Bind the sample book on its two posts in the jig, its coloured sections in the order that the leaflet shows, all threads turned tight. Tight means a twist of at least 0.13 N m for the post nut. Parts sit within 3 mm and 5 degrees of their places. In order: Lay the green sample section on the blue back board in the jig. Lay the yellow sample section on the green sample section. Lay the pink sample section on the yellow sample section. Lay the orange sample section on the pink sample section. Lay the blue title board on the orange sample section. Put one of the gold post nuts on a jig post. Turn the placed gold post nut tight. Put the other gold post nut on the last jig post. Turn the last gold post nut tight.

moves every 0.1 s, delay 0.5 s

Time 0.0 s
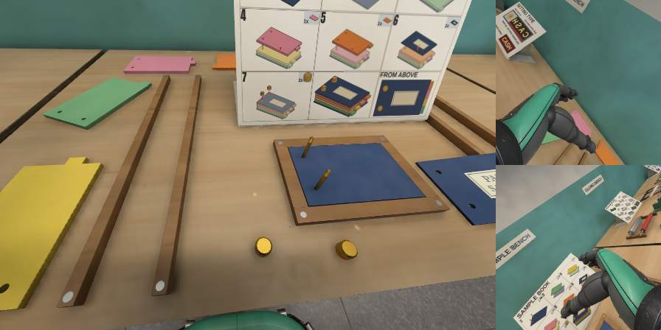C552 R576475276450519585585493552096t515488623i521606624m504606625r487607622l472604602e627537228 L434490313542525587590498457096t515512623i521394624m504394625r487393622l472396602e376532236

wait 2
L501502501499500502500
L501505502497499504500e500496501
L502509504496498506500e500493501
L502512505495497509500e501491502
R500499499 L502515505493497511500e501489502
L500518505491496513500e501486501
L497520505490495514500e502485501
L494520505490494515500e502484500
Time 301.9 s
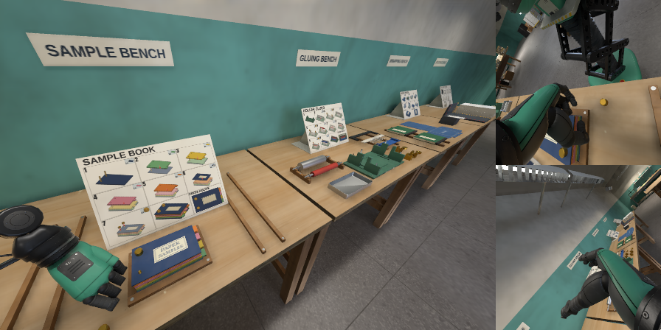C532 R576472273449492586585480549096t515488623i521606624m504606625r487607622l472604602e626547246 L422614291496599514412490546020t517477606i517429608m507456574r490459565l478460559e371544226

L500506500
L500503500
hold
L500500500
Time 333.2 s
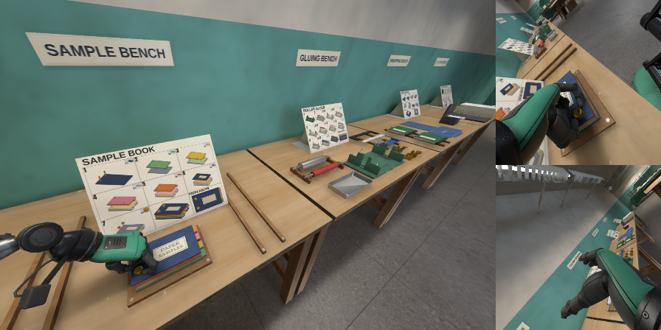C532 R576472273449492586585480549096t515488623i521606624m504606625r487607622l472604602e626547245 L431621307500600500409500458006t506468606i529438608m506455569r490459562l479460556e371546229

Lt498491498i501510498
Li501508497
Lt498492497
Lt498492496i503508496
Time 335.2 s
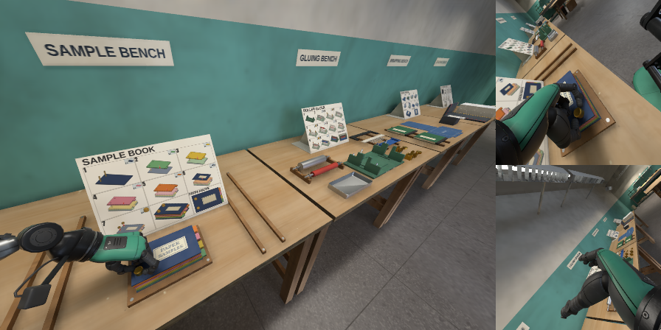C532 R576472273449492586585480549096t515488623i521606624m504606625r487607622l472604602e626547245 L431621308500600500409500458007t508469606i527437608m506455569r490459562l479460556e371546229

Lt498492498
Lt498492498
Lt497492497i502508497
Lt497491496i503508496
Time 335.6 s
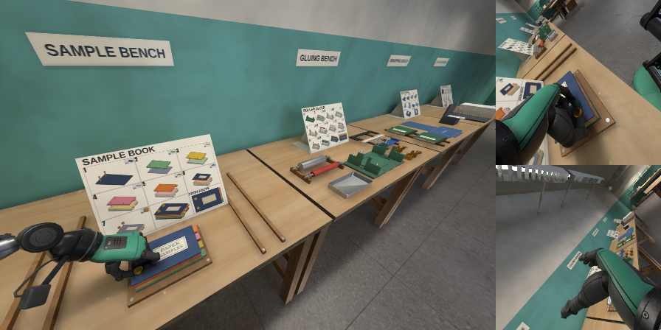C532 R576472273449492586585480549096t515488623i521606624m504606625r487607622l472604602e626547245 L431621308500600500409500458009t519470606i518437608m506455569r490459562l479460556e371546229

Li504509496
Lt498490496
Lt498490497i502510496
Lt499489497i501510496
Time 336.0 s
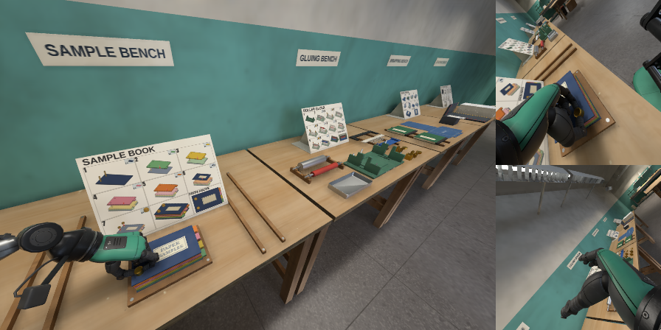C532 R576472273449492586585480549096t515488623i521606624m504606625r487607622l472604602e626547245 L431621308500600500409500458006t517468607i518439608m506455569r490459562l479460556e371546229

Lt500489497i500510496
Lt497499499i503502499
Lt496502499i503499499
Li503497499
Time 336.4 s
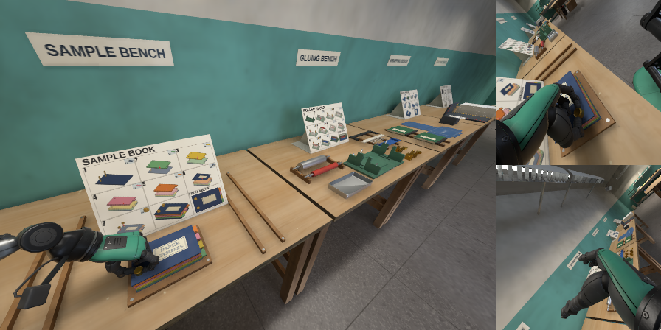C532 R576472273449492586585480549096t515488623i521606624m504606625r487607622l472604602e626547245 L431621308500600500409501458005t512467607i523439608m506455569r490459562l479460556e371546229

Lt501503500i499496500
Lt507504500i493495500
Lt512504500i489495500
Lt511503500i490497500
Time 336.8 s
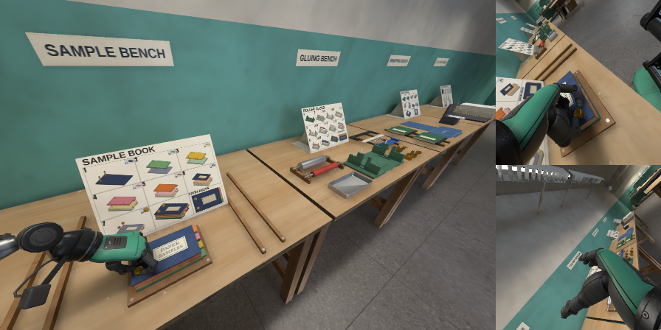C532 R576472273449492586585480549096t515488623i521606624m504606625r487607622l472604602e626547245 L431621307500600500409500458002t508465607i528442608m506455569r490459562l479460556e371546229

Lt507499500i495502500
Lt503495499i499507499
Lt501491498i501511498
Lt499491497i502510497
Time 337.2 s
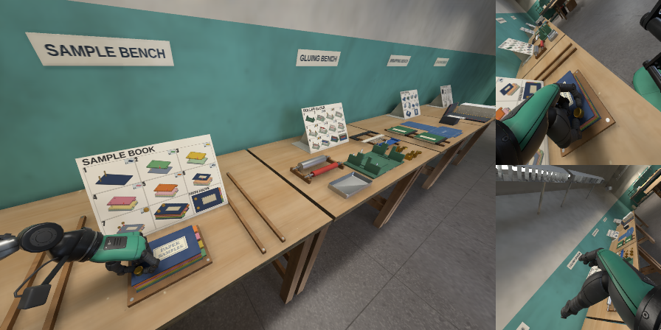C532 R576472273449492586585480549096t515488623i521606624m504606625r487607622l472604602e626547245 L431621307500600500409500458008t510469606i525436608m506455569r490459562l479460556e371546229

Lt498492497i501508497
Li502508496
Lt497491497
Li503509496
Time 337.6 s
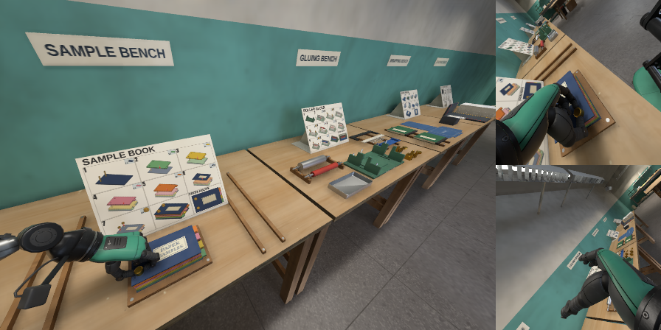C532 R576472273449492586585480549096t515488623i521606624m504606625r487607622l472604602e626547245 L431621308500600500409500458007t519469606i518438608m506455569r490459562l479460556e371546229

Lt497490496i503509496
Lt498490496i503510496
Lt498489496i502510496
hold
